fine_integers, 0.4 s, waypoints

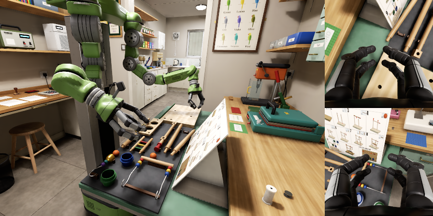R 471 -399 245, 77 28 -58, 34 -94 0, 39, tips 18 -28 147, 18 27 146, -18 28 146, -18 -27 146. L 558 190 153, 29 -42 -86, -90 -43 -10, 14, tips 18 16 146, 18 -15 147, -18 -15 147, -18 15 146. Base. Camera 691 -769 462, -35 88 -33, 93 38 3
47101,-39897,24484,-26157,-4631,-13570,3911,1844,-2761,14658,1842,2750,14629,-1842,2751,14629,-1842,-2750,14629,55773,19008,15341,23874,-15476,7329,1440,1842,1567,14648,1843,-1473,14671,-1842,-1492,14663,-1842,1461,14628,0,0,0

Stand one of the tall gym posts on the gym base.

47065,-39908,24498,-26163,-4632,-13570,3899,1844,-2777,14662,1842,2773,14635,-1842,2773,14635,-1842,-2773,14635,54939,4578,12307,22802,-19524,3928,2910,1842,2272,14642,1842,-2247,14677,-1842,-2258,14669,-1842,2237,14634,-11,-1,-1
